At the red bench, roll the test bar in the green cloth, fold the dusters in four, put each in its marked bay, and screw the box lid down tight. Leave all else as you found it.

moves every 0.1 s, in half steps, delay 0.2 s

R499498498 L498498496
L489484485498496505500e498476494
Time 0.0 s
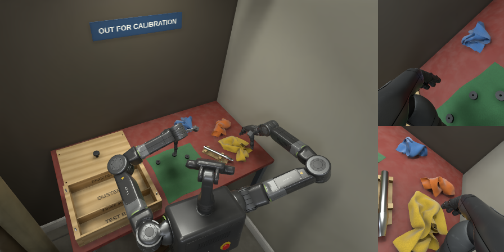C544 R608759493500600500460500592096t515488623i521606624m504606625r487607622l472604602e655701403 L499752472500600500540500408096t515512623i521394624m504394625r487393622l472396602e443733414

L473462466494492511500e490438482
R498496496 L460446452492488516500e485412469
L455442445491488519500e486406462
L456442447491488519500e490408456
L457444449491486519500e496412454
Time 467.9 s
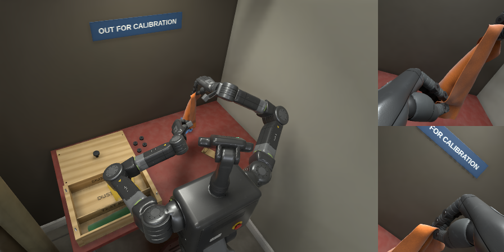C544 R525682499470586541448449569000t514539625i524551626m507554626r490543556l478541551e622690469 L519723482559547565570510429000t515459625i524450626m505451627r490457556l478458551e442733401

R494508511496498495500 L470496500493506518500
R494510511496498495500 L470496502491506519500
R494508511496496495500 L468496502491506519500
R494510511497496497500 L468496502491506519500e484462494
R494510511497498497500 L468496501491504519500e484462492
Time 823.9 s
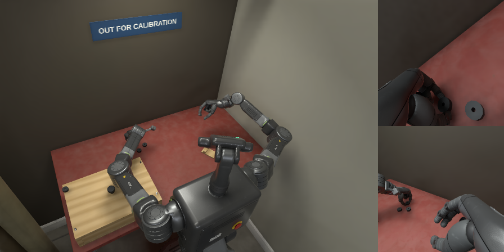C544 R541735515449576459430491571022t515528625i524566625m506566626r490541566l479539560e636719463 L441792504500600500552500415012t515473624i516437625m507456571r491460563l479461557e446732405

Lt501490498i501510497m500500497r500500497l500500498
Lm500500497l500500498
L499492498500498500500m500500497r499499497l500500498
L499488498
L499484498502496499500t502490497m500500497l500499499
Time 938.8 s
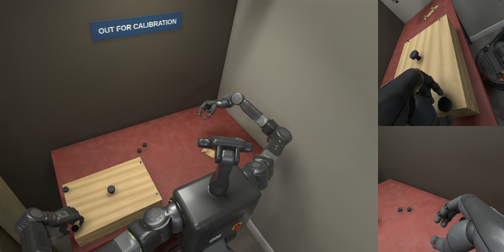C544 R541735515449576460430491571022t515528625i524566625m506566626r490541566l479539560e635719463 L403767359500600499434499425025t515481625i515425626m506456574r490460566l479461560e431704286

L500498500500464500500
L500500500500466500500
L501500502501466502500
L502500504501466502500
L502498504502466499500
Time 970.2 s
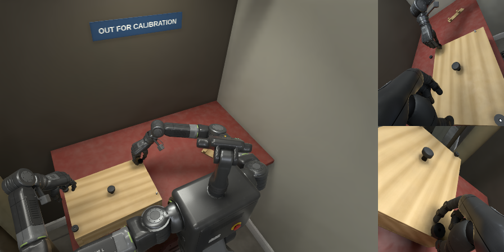C544 R458768452500600501409500458011t501528624i529564625m507545570r490543561l479541556e556727470 L396733379500600500441500419028t515483624i515423626m507457574r490460566l478461560e420707301

Rt510512498i492488496
Rt511507500i494491497
Rt511507499
Rt512507499i495492496
Rt512507498i493492496
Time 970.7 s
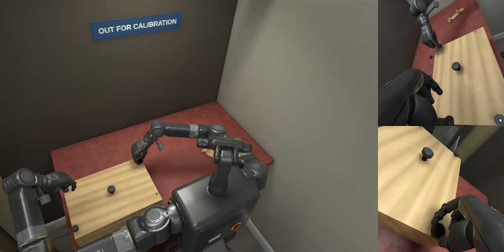C544 R458768452500600501409500458002t501534624i528558625m507545570r490543561l479541556e556727470 L396733379500600500441500419028t515483624i515423626m507457574r490460566l478461560e420707301

Rt513508498i493491496
Rt513509497i493490496
Rt513511497i494489496
Rt512512496i494489496
Rt510514496i497488496
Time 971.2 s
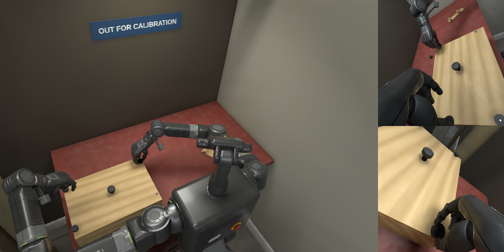C544 R458768452500600501409500458010t508528624i521563625m507545570r490543561l479541556e556727469 L396733379500600500441500419028t515483624i515423626m507457574r490460566l478461560e420707301

Rt505500499i498501499
Rt503497500i499503500
Rt502496500i500504500
Rt497498500i503502500
Rt489501500i510499500
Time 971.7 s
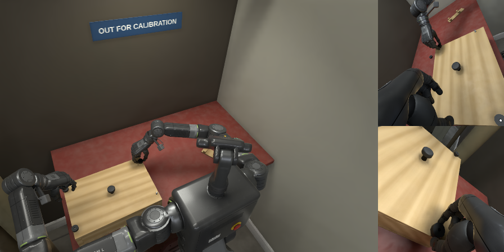C544 R458768452500600500409500458016t515525624i515567625m507545570r490543561l479541556e556727470 L396733379500600499441500419028t515483624i515423626m507457574r490460566l478461560e420707301

Rt484505500i515495500
Rt486508500i514492500
Rt493509499i506492499
Rt503511499i498490498
Rt509512499i493488497
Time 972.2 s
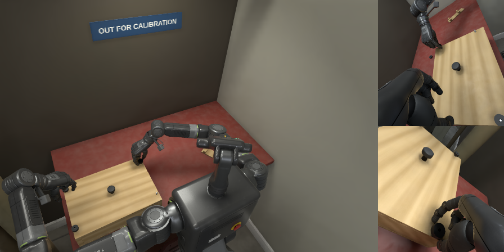C544 R458768452500600501409500458009t499529624i532562625m507545570r490543561l479541556e556727470 L396733379500600500441500419028t515483624i515423626m507457574r490460566l478461560e420707301

Rt512508500
Ri494491497
Ri494492496
Rt511508498i493491496
Rt512508497i493491496
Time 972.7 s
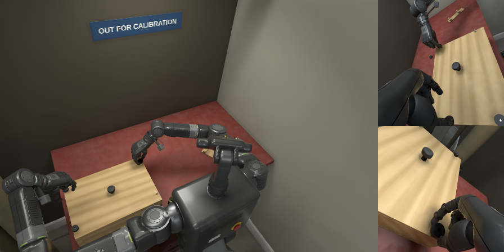C544 R458768452500600501409500458003t502533625i529558625m507545570r490543561l479541556e556727470 L396733379500600499441500419028t515483624i515423626m507457574r490460566l478461560e420707301

Rt513509497i493491496
Rt512510496i493490495
Rt511512496i494489496
Rt510513496
Rt504500500i497500500
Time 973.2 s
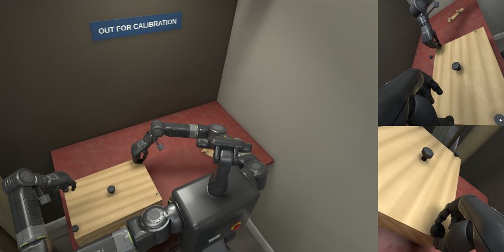C544 R458768452500600501409500458010t511528624i519563625m507545570r490543561l479541556e556727469 L396733379500600499441500419028t515483624i515423626m507457574r490460566l478461560e420707301

Rt502497500i499502500
Rt501495500i499504500
Rt499497499i501503499
Rt492499500i507501500
Rt486504500i513497500
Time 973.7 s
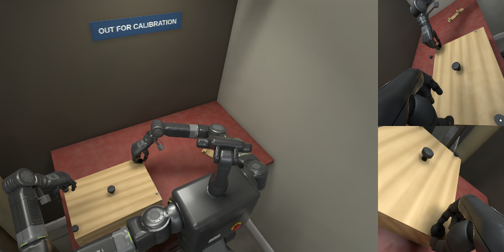C544 R458768452500600501409500458016t516524624i515567625m507545570r490543561l479541556e556727470 L396733379500600500441500419028t515483624i515423626m507457574r490460566l478461560e420707301

Rt484507500i515493500
Rt490509500i510492500
Rt499510500i501491499
Rt507512499i494489497
Rt510512498i492488496
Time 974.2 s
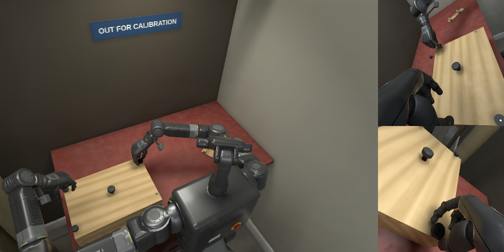C544 R458768452500600501409500458007t498531624i532561625m507545570r490543561l479541556e556727470 L396733379500600500441500419028t515483624i515423626m507457574r490460566l478461560e420707301

Rt511507499i495491497
Rt511506499i495492497
Rt512506499i495492497
Rt512507498i493492496
Rt512508497i493492496
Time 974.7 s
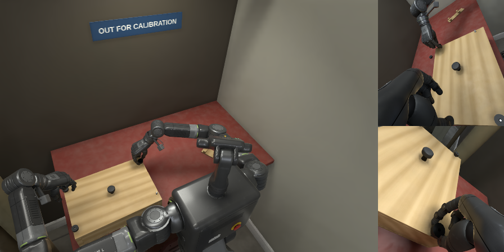C544 R458768452500600500409500458003t503533624i528558625m507545570r490543561l479541556e556727470 L396733379500600499441500419028t515483624i515423626m507457574r490460566l478461560e420707301

Rt513509497i493491496
Rt512511496i494490496
Rt511512496i495489496
Rt509513496
Rt504499500i498502500
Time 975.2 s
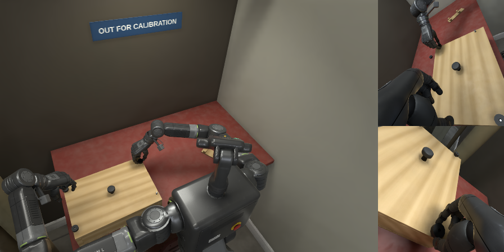C544 R458768452500600500409500458011t511528624i518563625m507545570r490543561l479541556e556727469 L396733379500600499441500419028t515483624i515423626m507457574r490460566l478461560e420707301

Rt502496500i499505500
Rt501496500
Rt495498500i505502500
Rt488502500i512498500
Rt483506500i515494500
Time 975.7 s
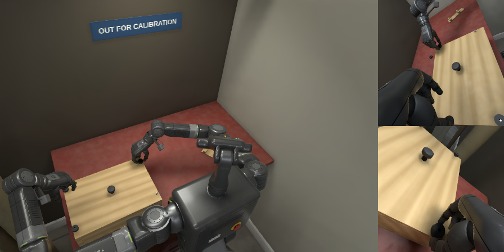C544 R458768452500600501409500458017t516524624i515568625m507545570r490543561l479541556e556727470 L397733379500600500441500419028t515483624i515423626m507457574r490460566l478461560e420707301

Rt486508500i512492500
Rt495509499i504492499
Rt505511499i497490498
Rt510512499i493488497
Rt512507500
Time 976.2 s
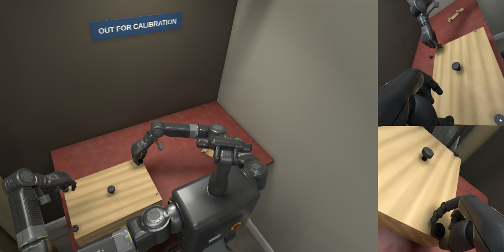C544 R458768452500600501409500458004t499533624i531559625m507545570r490543561l479541556e556727470 L396733379500600500441500419028t515483624i515423626m507457574r490460566l478461560e420707301

Ri494491497
Rt511507499i494491496
Rt511508498i493492496
Rt513508497i493491495
Rt513509497i493491496
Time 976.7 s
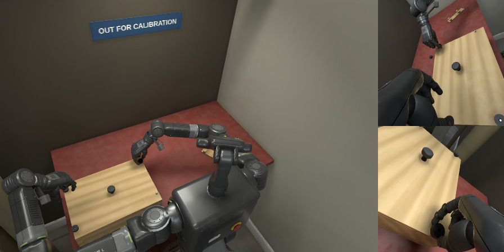C544 R458768452500600501409500458005t503532624i527559625m507545570r490543561l479541556e556727469 L396733379500600500441500419028t515483624i515423626m507457574r490460566l478461560e420707301

Rt514511497i494490496
Ri495489496
Rt511514496i497488496
Rt505500499i497500499
Rt504497499i499503500
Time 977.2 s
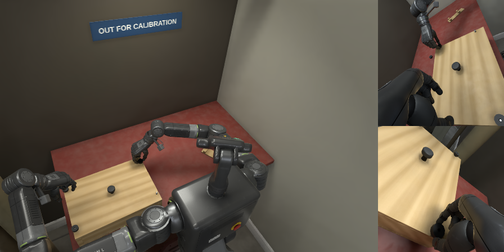C544 R458768452500600501409500458012t512527625i517564625m507545570r490543561l479541556e556727469 L396733379500600499441500419028t515483624i515423626m507457574r490460566l478461560e420707301

Rt502496500i499504500
R504498498t498497500i502502500
Rt491500500i509500500
Rt485505500i514495500
Rt485508500i514492500
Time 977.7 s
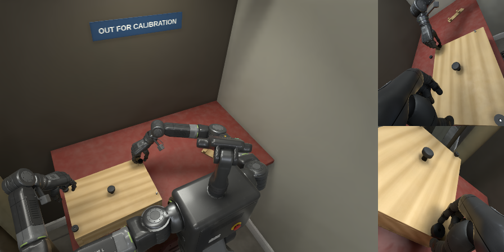C544 R458768452500600501409500458018t514523624i517568625m507545570r490543561l479541556e556727469 L396733379500600500441500419028t515483624i515423626m507457574r490460566l478461560e420707301

Rt492509499i508492499
Rt501510499i499491498
Rt508512499i493488497
Rt510512499i493488497
Rt511507500i494491497
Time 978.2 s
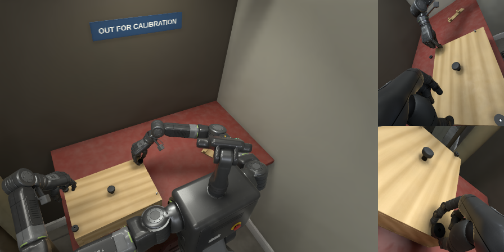C544 R458768452500600501409500458003t500534624i530558624m507545570r490543561l479541556e556727470 L396733379500600500441500419028t515483624i515423626m507457574r490460566l478461560e420707301

hold
Rt512507498i494492496
Rt512508498i493492496
Rt513509497i493491496
Rt512510497i493490496
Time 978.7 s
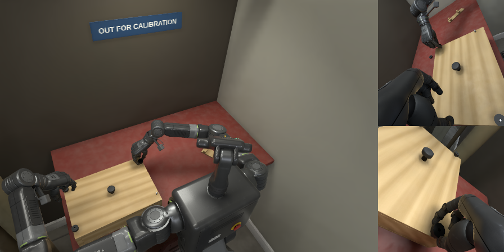C544 R458768452500600501409500458005t504532624i527560625m507545570r490543561l479541556e556727469 L396733379500600500441500419028t515483624i515423626m507457574r490460566l478461560e420707301

Rt511512496i494489496
Rt510513496
hold
Rt502498500i498502500
Rt501495500i498505500
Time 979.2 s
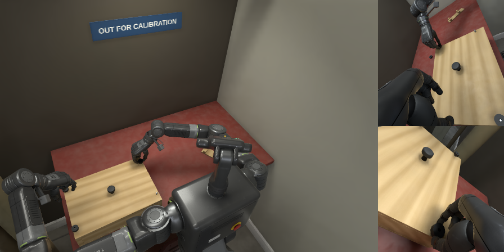C544 R458768452500600501409500458011t514528624i516564625m507545570r490543561l479541556e556727469 L396733379500600499441500419028t515483624i515423626m507457574r490460566l478461560e420707301

Rt500495500i500504500
Rt494498499i506502499
Rt487503500i513498500
Rt484507500i515494500
Rt489509500i511492500
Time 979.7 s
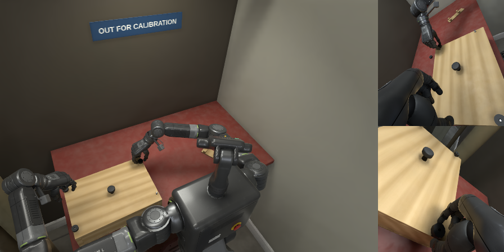C544 R458768452500600501409500458017t512524624i519568625m507545570r490543561l479541556e556727470 L396733379500600500441500419028t515483624i515423626m507457574r490460566l478461560e420707301

Rt497509499i502491499
Rt506511499i496489498
Rt510512498i493488496
Rt510507500i494491497
Rt510506500
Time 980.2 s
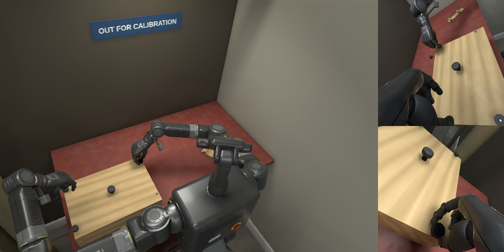C544 R458768452500600501409500458001t501535624i530557625m507545570r490543561l479541556e556727470 L396733379500600500441500419028t515483624i515423626m507457574r490460566l478461560e420707301

Rt511506499i494492497
Rt511507498i493492496
Rt513508497i493492496
Rt513509497i493491496
Rt512511497i494490496
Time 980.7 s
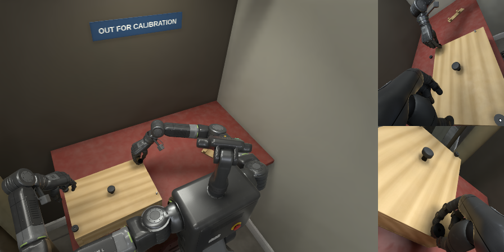C544 R458768452500600501409500458006t505531624i525560625m507545570r490543561l479541556e556727470 L396733379500600500441500419028t515483624i515423626m507457574r490460566l478461560e420707301

Rt511512496i495489496
Rt509513496
Rt504499500i498501500
Rt502496500i499504500
Rt501496500i499504500
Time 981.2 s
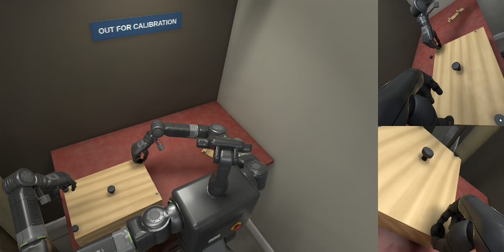C544 R458768452500600501409500458011t515528624i516564625m507545570r490543561l479541556e556727469 L396733379500600499441500419028t515483624i515423626m507457574r490460566l478461560e420707301

Rt496497499i503503499
Rt490501500i510499500
Rt485505500i515495500
Rt486508500i514492500
Rt493509499i506492499
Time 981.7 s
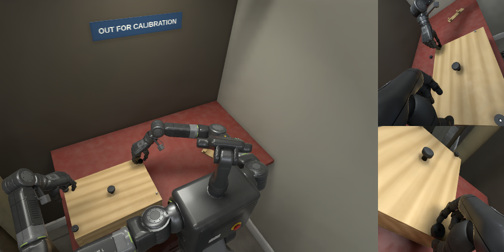C544 R458768452500600501409500458017t509524624i522567625m507545570r490543561l479541556e556727470 L396733379500600500441500419028t515483624i515423626m507457574r490460566l478461560e420707301

Rt503511499i498490498
Rt509512499i493488497
Rt511508500i493490497
hold
Rt511507499i494492497
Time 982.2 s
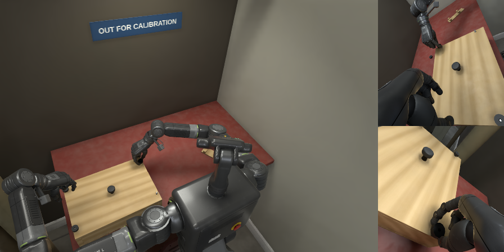C544 R458768452500600501409500458002t501534624i530558625m507545570r490543561l479541556e556727470 L396733379500600500441500419028t515483624i515423626m507457574r490460566l478461560e420707301

Rt512507498i494492496
Rt513508497i493492496
Rt513509497i493491496
Rt513510497i493490496
Rt512512497i494489496
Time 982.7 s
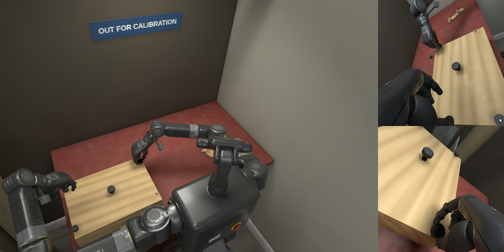C544 R458768452500600501409500458008t506530624i524562625m507545570r490543561l479541556e556727469 L396733379500600500441500419028t515483624i515423626m507457574r490460566l478461560e420707301

hold
Rt505501500i497500500
Rt504498499i499502500
Rt503496499i499504499
Rt500497499i501503499
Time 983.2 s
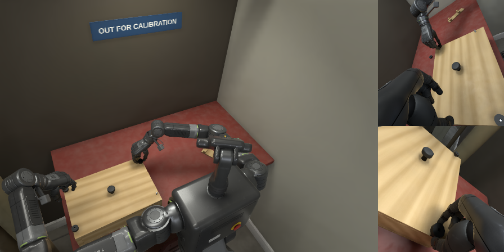C544 R458768452500600501409500458014t514526625i515566625m507545570r490543561l479541556e556727469 L396733379500600499441500419028t515483624i515423626m507457574r490460566l478461560e420707301

Rt492499500i507501500
Rt485504500i513496500
Rt484508500i515492500
Rt490509500i510491500
Rt499510500i501491499
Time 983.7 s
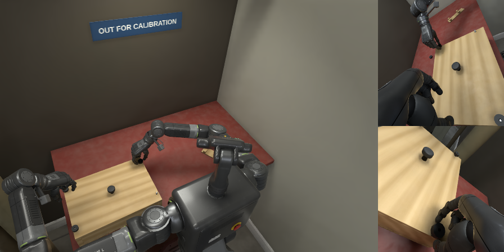C544 R458768452500600501409500458015t505525624i526566625m507545570r490543561l479541556e556727470 L396733379500600500441500419028t515483624i515423626m507457574r490460566l478461560e420707301

Rt507512499i494489497
Rt510512498i492488496
Rt511507499i494491497
Rt511506499i494491497
Rt512507499i494491497
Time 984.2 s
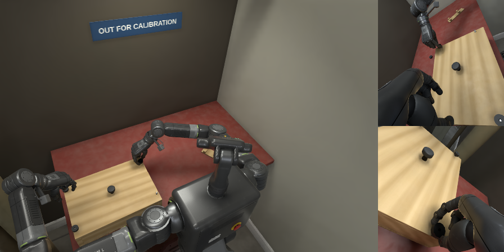C544 R458768452500600501409500458001t500535624i529558625m507545570r490543561l479541556e556727470 L397733379500600500441500419028t515483624i515423626m507457574r490460566l478461560e420707301

Rt512508498i493491496
Rt512509497i493491495
Rt512510496i493490495
Rt511512496i494489496
Rt510513496i496488496
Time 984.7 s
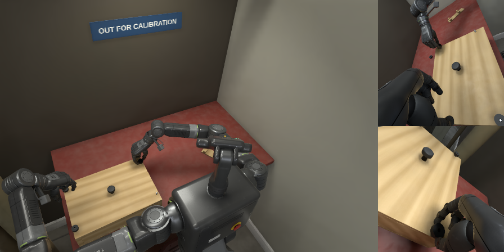C544 R458768452500600501409500458009t508529624i523562625m507545570r490543561l479541556e556727469 L396733379500600499441500419028t515483624i515423626m507457574r490460566l478461560e420707301

Rt508513496
Rt503499500i498501500
R504498498t502495500i499504500
Rt500495500i499504500
Rt495497500i505502500
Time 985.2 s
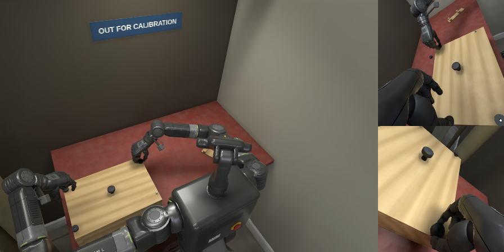C544 R458768452500600501409500458013t516527624i515565625m507545570r490543561l479541556e556727470 L396733379500600499441500419028t515483624i515423626m507457574r490460566l478461560e420707301

Rt487502500i511499500
Rt484506500i515494500
Rt486508500i512493500
Rt496509500i505491499
Rt505511499i497489498
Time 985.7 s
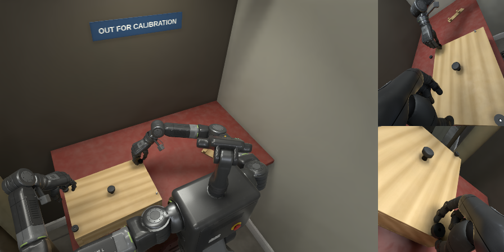C544 R458768452500600501409500458013t502527624i529564625m507545570r490543561l479541556e556727469 L396733379500600500441500419028t515483624i515423626m507457574r490460566l478461560e420707301

Rt511513498i493487496
Rt511507499i494491497
Ri494492497
Rt510506499i493492497
Rt511507498i493492496
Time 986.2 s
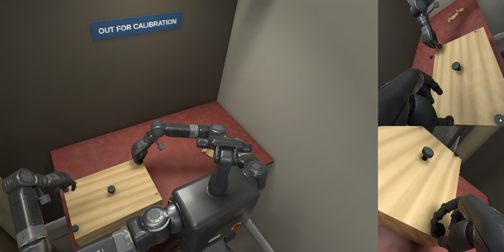C544 R458768452500600501409500458002t502534624i529557625m507545570r490543561l479541556e556727470 L396733379500600499441500419028t515483624i515423626m507457574r490460566l478461560e420707301

Rt512508498i493492496
R503498501t512510497i493491496
Rt512511497i494490496
Rt511512496i495489496
Rt510513496
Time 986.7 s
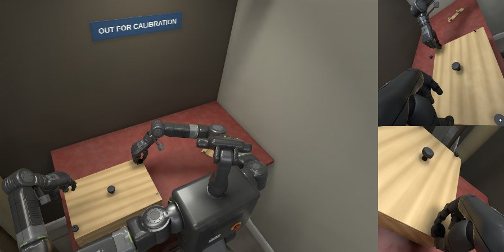C544 R458768452500600500409500458009t509529624i521562625m507545570r490543561l479541556e556727469 L396733379500600500441500419028t515483624i515423626m507457574r490460566l478461560e420707301

Rt504500500i498501500
Rt502497500i499503500
Rt501496500i499504500
Rt497497499i502503499
Rt490499499i508500499
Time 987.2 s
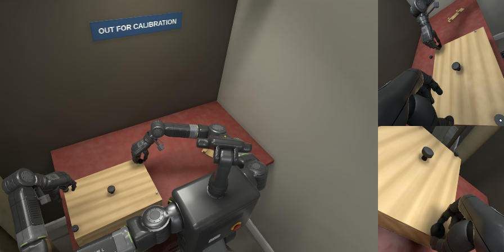C544 R458768452500600501409500458015t516526625i515566625m507545570r490543561l479541556e556727469 L396733379500600499441500419028t515483624i515423626m507457574r490460566l478461560e420707301

Rt485504500i514496500
Rt485508500i515493500
Rt492509500i508492500
Rt501510500i500490499
Rt508512499i493488497
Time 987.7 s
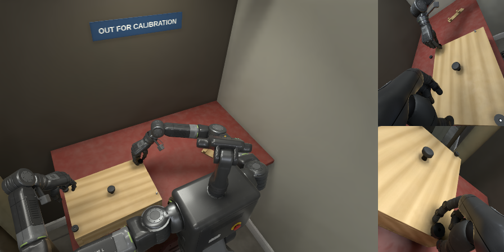C544 R458768452500600501409500458010t500529624i531563625m507545570r490543561l479541556e556727469 L396733379500600500441500419028t515483624i515423626m507457574r490460566l478461560e420707301

Rt510512498i493488496
Rt511507499i494491497
Ri494491497
Rt511507498i493491496
Rt512508498i493491496
